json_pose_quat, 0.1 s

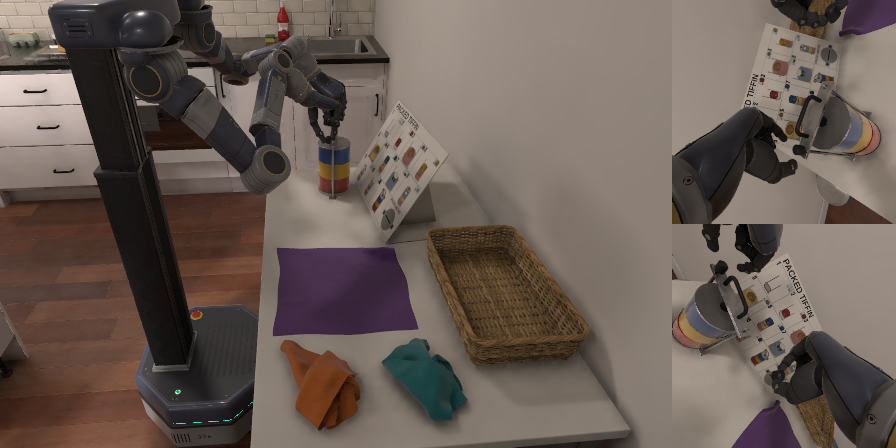R 456 -6 1093, 18 -25 -95, 91 41 7, 7, tips 16 30 124, 17 58 126, 7 45 62, -10 43 56, -22 42 51. L 489 208 1073, 23 20 -95, -77 64 -5, 19, tips 15 -23 124, 15 -71 126, 6 -43 74, -10 -40 66, -21 -39 59. Base. Camera 381 -1214 1604, 7 83 -55, 100 -8 0
{"right": {"position": [0.456, -0.006, 1.093], "rotation": [0.148, 0.540, 0.827, -0.057], "gripper": 0.007, "thumb": [0.016, 0.030, 0.124], "index": [0.017, 0.058, 0.126], "middle": [0.007, 0.045, 0.062], "ring": [-0.010, 0.043, 0.056], "little": [-0.022, 0.042, 0.051]}, "left": {"position": [0.489, 0.208, 1.073], "rotation": [0.151, -0.424, 0.892, 0.042], "gripper": 0.019, "thumb": [0.015, -0.023, 0.124], "index": [0.015, -0.071, 0.126], "middle": [0.006, -0.043, 0.074], "ring": [-0.010, -0.040, 0.066], "little": [-0.021, -0.039, 0.059]}, "base": [0.000, 0.000, 0.000]}

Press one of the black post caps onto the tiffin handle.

{"right": {"position": [0.457, -0.006, 1.093], "gripper": 0.000, "thumb": [0.017, 0.039, 0.122], "index": [0.017, 0.050, 0.123]}, "left": {"position": [0.488, 0.226, 1.088], "rotation": [0.143, -0.406, 0.902, 0.037], "gripper": 0.021, "thumb": [0.015, -0.022, 0.124], "index": [0.015, -0.072, 0.126], "ring": [-0.010, -0.041, 0.066], "little": [-0.022, -0.040, 0.059]}}
